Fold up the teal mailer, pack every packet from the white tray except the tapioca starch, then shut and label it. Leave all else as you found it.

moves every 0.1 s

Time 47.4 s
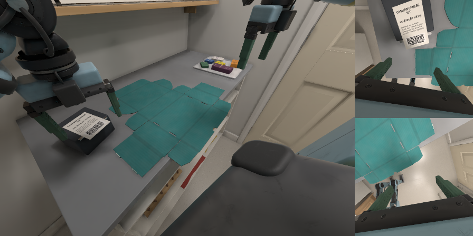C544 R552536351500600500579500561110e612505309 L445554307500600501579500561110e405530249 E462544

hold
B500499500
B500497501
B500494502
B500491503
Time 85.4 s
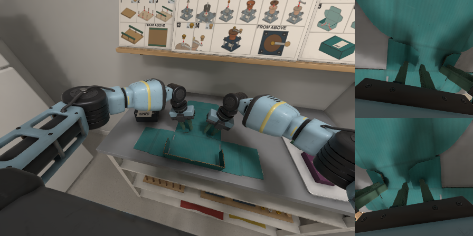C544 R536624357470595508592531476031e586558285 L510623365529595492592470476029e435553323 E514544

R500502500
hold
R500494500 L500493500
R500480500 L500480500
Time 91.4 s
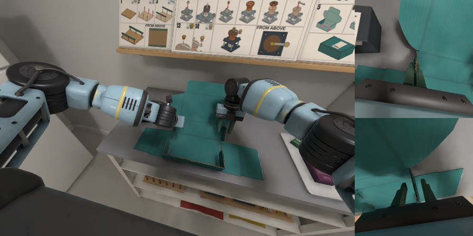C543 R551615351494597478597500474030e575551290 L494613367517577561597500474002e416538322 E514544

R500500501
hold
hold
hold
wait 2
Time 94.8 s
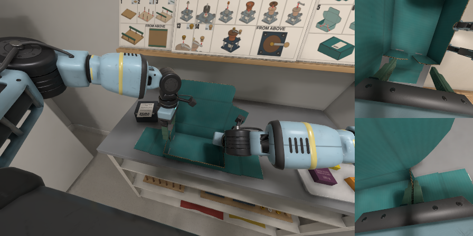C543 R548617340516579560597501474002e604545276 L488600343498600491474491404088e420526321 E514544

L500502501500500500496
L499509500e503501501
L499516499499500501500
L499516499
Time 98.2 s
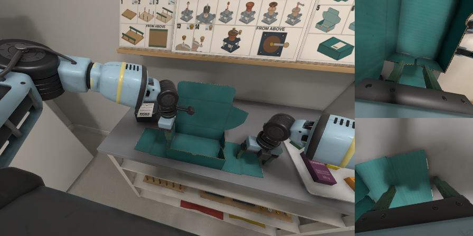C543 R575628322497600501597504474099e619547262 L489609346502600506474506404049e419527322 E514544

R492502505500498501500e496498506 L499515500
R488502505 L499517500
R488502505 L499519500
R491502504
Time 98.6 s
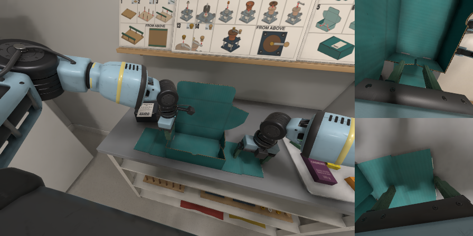C543 R573628322497600500597503475101e617546265 L488609346502600506474506404048e419527322 E514544

R492501504
R493496504
R492490504
R490483504501499501500
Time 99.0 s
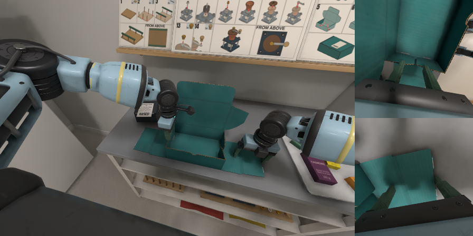C543 R572625322497600500597503475102e617545265 L488609346501600506474506404048e419527322 E514544

R486479505
R482479506
R478479507501499503507
R474480508502499508500
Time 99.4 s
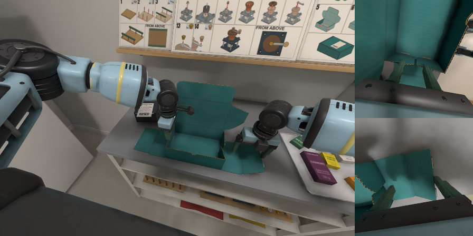C543 R567615324498600501597502476101e615541266 L488609346501600506474506404048e419527322 E514544

R471483509503499512500e500496500
R474486508503499512500e500498500
R479486507502500511490e501499498
R499490502501500506480
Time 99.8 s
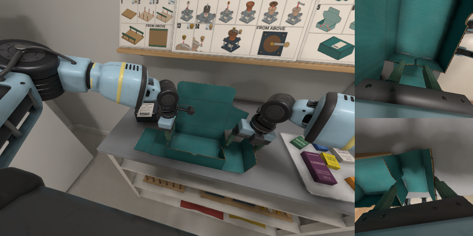C543 R558609326482598504595518476086e616540266 L489609346502600506474506404048e419528322 E514544

R520493498500500502467
R531496496500500500500
R534497497502500499478
R535503503509499499500
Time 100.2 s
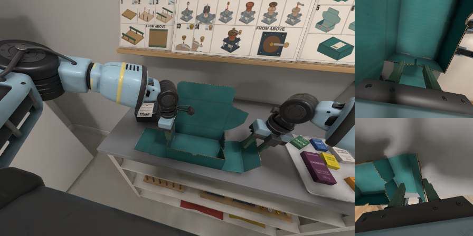C543 R571608324483598508596519477044e622540259 L489609346502600506474506404048e419527322 E514544

R537508510516499499483e521504469
R538512513519499500500e520507467
R538512513520499500485e518510466
R536511513519499500500
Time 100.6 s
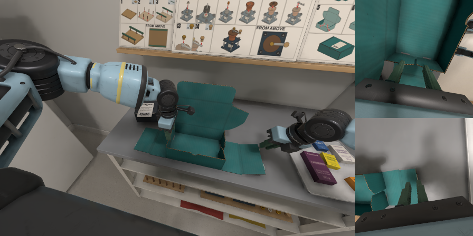C543 R587612328483592535596524485015e630543245 L489609346502600506474506404048e419527322 E514544

R532511511517499500500
R519507508510500500500
R507503504
hold
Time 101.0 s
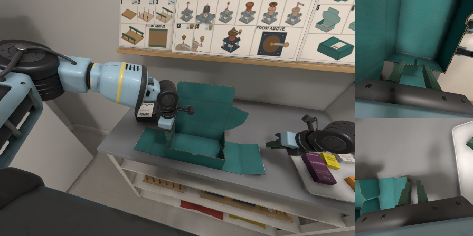C543 R594614330482587546596525488015e633546238 L489609346502600506474506404048e419527322 E514544

hold
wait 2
R500502504
hold
R500502503500500500500
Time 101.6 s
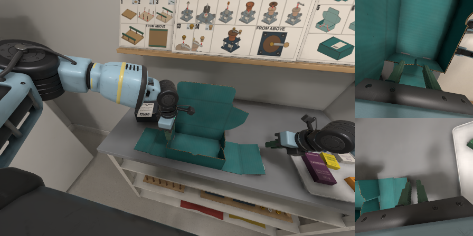C543 R594614331483587546596525488015e633546238 L489609346502600506474506404048e419527322 E514544

hold
hold
R499515503
R497527504
R492529505
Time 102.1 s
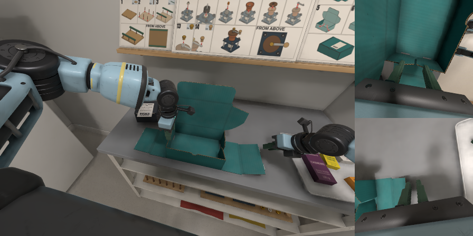C543 R593619331483587546596525488015e632549240 L489609346502600506474506404048e419527322 E514544

R488520507500500500509
R486500506e496497510
R484481506500500500527
R477473507
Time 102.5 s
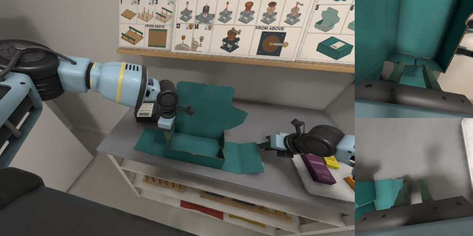C543 R589619333483587547596525487037e630548243 L488609346501600506474506404048e419527322 E514544

R476473508499499500523
R479472509
R477475509500500501528
R473481510
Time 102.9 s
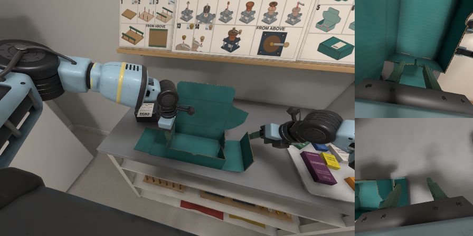C543 R579607336483587546596525488074e629544247 L489609346502600506474506404048e419527322 E514544

R470487510500500500519e489491520
R467495511e486493523
R466501511e485498523
R468509511e484503523
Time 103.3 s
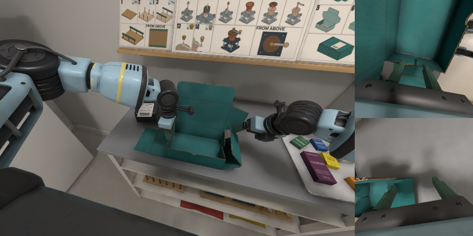C543 R566604340483587546596525488092e623542257 L489609346502600506474506404048e419527322 E514544

R470514509500499500494e485506521
R471512509500499501500e485506519
R472509508500499501483e486505517
R474505507e486503516
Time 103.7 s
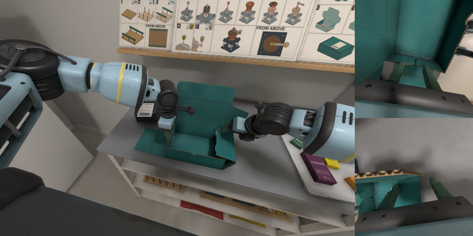C543 R553608343482587547596526489072e617544265 L489609346502600506474506404048e419527322 E514544

R476504505499500500482e485502516
R478502506e487500513
R482503505500500501500
R489502504
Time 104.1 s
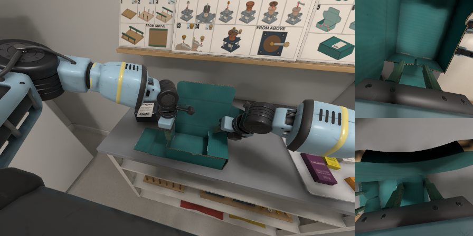C543 R544608344481587546596527489055e611545271 L489609346502600506474506404048e419527322 E514544

hold
hold
R498501502500499500496
hold
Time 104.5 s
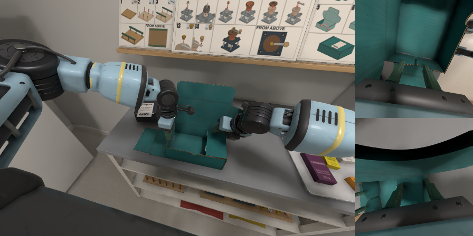C543 R543609344482587546596526488053e611545271 L488609346502600506474506404048e419527322 E514544

R498501502500499501500
hold
hold
R498507503498502495495
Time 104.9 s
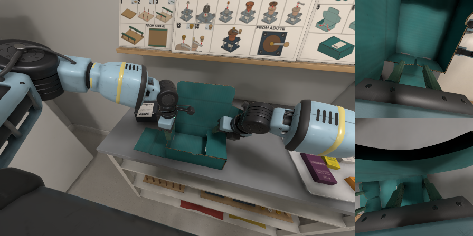C543 R543609344482587546596526489053e611545271 L488609346502600506474506404048e419527322 E514544

R499512502497505489500
R499517501497506487493
R501522500497506489500
R503525499496505491492
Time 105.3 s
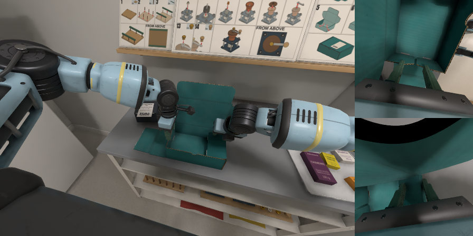C543 R545612344502590544598508480043e604544277 L489609346502600506474506404049e419527322 E514544

R505526499496503493500
R506524499498502495492 L498516501
R508518500e499504500 L498512501
R506514498499500499492 L498508501
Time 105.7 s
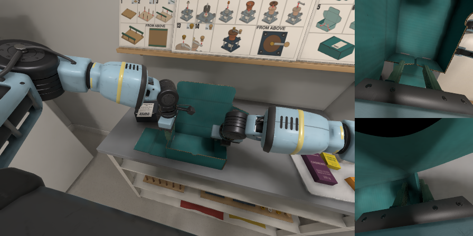C543 R546620343509590542597501477031e601547279 L489609346502600505474505404049e419527321 E514544

R507510497 L498505501
R507510496499501500492 L498501501
R506510495 L499499501
R504508495499500499492 L500499500
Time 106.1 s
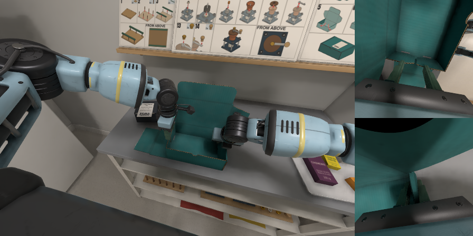C543 R548623341509590542597501476020e602547277 L488608345502600505474506404049e419527321 E514544

hold
R501504499499500500494 L500500500
R501504499
R501504499499500500495
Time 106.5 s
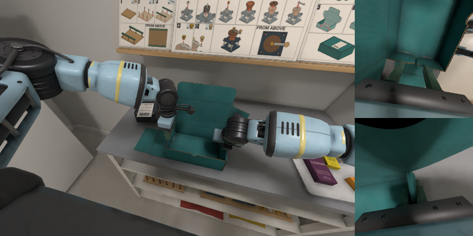C543 R548623341510590542597501476012e602548277 L488608345502600506474506404049e418527321 E514544

hold
hold
hold
R500503500499500500496
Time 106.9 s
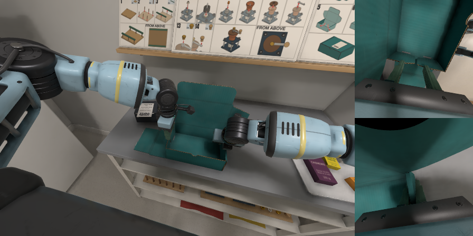C543 R549624341510590542597501476010e603548277 L488608345502600506474507404049e418527321 E514544

hold
hold
R500503500499500500497
R500503500499500500497
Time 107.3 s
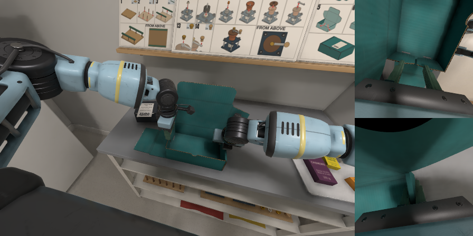C543 R549624341510590541597501476009e602548277 L488608345502600506474506404049e418527321 E514544

R500503500499500500497 L500502501
R500503500499500500497
R500503500499500500497
R500503500499500500497
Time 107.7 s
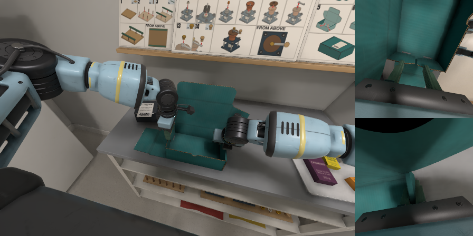C543 R549624341510591541597500476009e602548277 L488608346502600506474506404049e418527321 E514544

R500503500499500500497
hold
R500507500
R500512500
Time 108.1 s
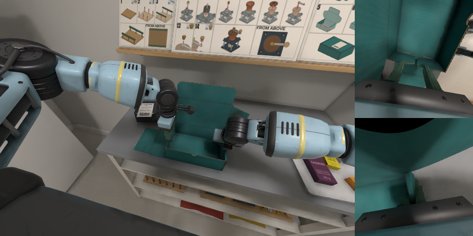C543 R549624341510591541597500476009e602548277 L488608346502600506474506404049e418527321 E514544

R500516500
R500521500499499500507
R500524500
R500525500
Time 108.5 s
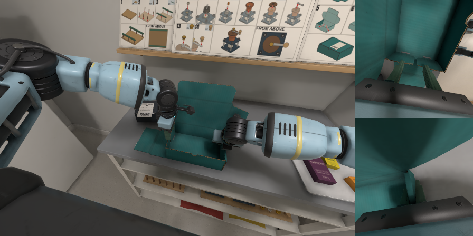C543 R549626342509591541597501476009e602549278 L488608346502600506474507404049e419527322 E514544

R500524500
hold
hold
R501521502503500499507
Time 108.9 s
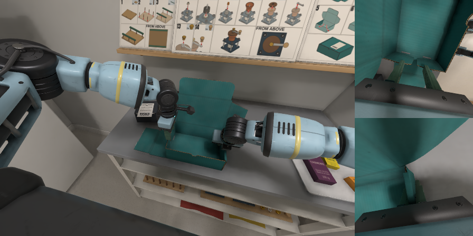C543 R549626341509592539597500476010e602550278 L488608346502600506474506404049e419527322 E514544

hold
hold
hold
hold
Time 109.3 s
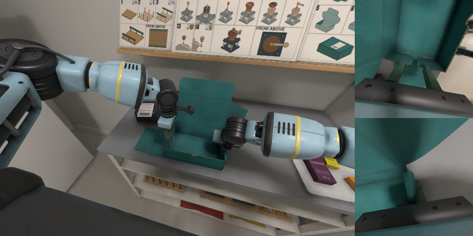C543 R549626341509592539597501476010e602550278 L488608346502600506474506404049e419527322 E514544

hold
R501518502 L500495501500497500500
R501515502 L499488501499494500500
R501512502 L498483501499493500500
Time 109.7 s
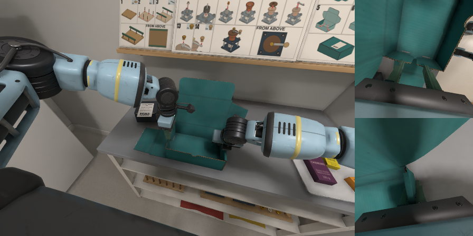C543 R548626341509592539597500476010e602550278 L488606345502600506479506403049e418526321 E514544

R501508502 L499484501499493500514
R501505502e500500500 L507488502499495500500
R502503503503499499500e501498500 L514492504500497501524
R511503507503498499500e505499497 L518495504500498501500e519495502
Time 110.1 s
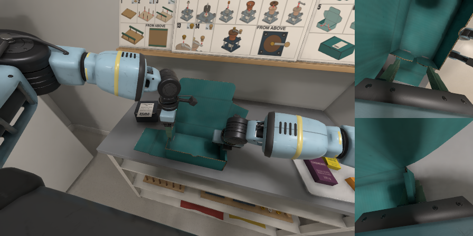C543 R549625341509591539597500476010e602548277 L490600345501600505486505401077e420523320 E514544

R522504511502497499500 L516496504500496500503
R529504514501497499500 L503499503499487500500
R527504513501497499500 L488503502498477500503
R518504508 L480505503498473499500e485497497
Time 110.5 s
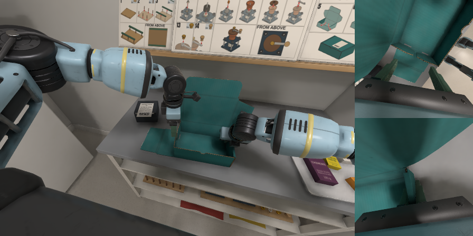C543 R557625345507591540598501480010e606548274 L492599346500600504505504400083e422522320 E514544

L479504503499472499503
L481504502498472500500
L482507502498472500503
L483508503498472500500
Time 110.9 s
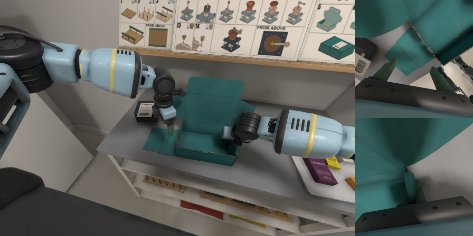C543 R559625346507591540598501481010e607548274 L483600348500600502546502411089e416521319 E514544

L483509504498473500503e491500498
L483512505498472500500
L485514505499472499503
L486517505499472499500
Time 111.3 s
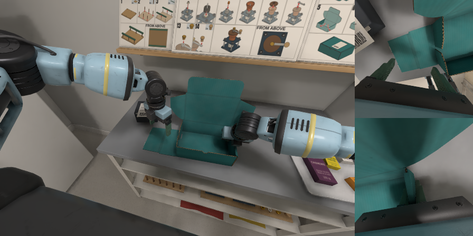C543 R559626346507591540598501481010e607548274 L476605349501600499578499438095e412523318 E514544

L487517506500473499504
L489518505500473499500
L490520505499474499500e489516500
L492526504499482499500e491524502
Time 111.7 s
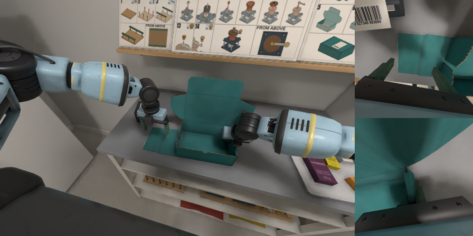C543 R559626346507591540598501481010e607548274 L471613352503600499596497474099e408528319 E514544

L494531503500492499500
L498529501500498500500
L500524500
L501517500
